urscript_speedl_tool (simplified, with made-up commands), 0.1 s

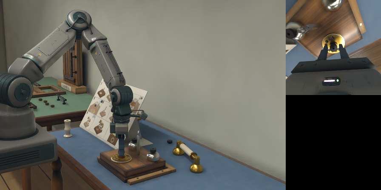R -74 526 1280, 0 100 0, 8 0 -100, 37. Base. Camera 606, 0 23 97, 100 -2 0

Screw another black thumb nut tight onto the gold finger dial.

speedl(in_tool([-0.002, 0.004, -0.003, -0.01, 0.01, -2.18]), a=5)
rq_move(169)
set_base([0.000, 0.000, 0.00])
